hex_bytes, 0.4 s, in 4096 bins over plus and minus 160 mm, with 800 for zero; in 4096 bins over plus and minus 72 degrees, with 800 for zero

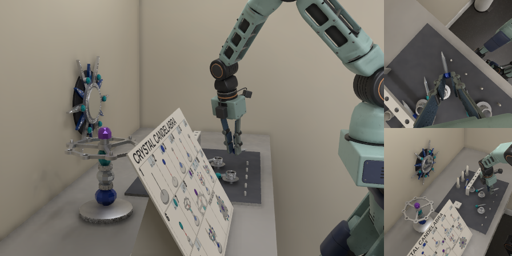R 149 392 1382, 17 97 19, 76 0 -65, 18. Base. Camera 1268, 1 23 97, 100 -2 0

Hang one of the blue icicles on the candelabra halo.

81E80479A800800800E87800800800
